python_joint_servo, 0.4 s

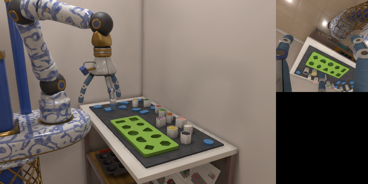R joints -35 -25 -89 106 -26 76 -137, 175 -357 299, 0 0 -100, 0 100 0, 142, tips 0 -82 147, 71 41 147, -71 41 147. Torso joints 581. Base. Camera -92 -1106 542, 45 85 -27, 88 -47 0
arm.servo_j([-0.615, -0.435, -1.550, 1.850, -0.449, 1.326, -2.387])
arm.gripper.move(0.142)
arm.move_thumb(0.000, -0.082, 0.147)
arm.move_index(0.071, 0.041, 0.147)
arm.move_middle(-0.071, 0.041, 0.147)
torso.move(0.581)
base.move(0.000, 0.000, 0.000)

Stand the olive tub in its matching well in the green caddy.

arm.servo_j([-0.613, -0.435, -1.548, 1.851, -0.449, 1.326, -2.387])
base.move(0.019, -0.017, -0.026)
